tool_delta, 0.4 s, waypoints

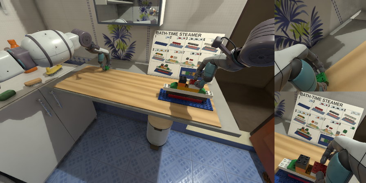R 269 271 416, -30 95 10, 33 0 94, 14, tips 24 33 134, 26 79 136, 9 56 79. L -236 346 755, 1 100 5, -42 5 -91, 25, tips 22 -34 153, 34 -79 155, 9 -79 154. Base. Head 11 38. Camera 385, 0 61 79, 100 0 0

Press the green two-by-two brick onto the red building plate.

R494500518501500500486t502521490i504478488m500500500 L501499489500500500485t504465487i498518494m499517493 B500500500
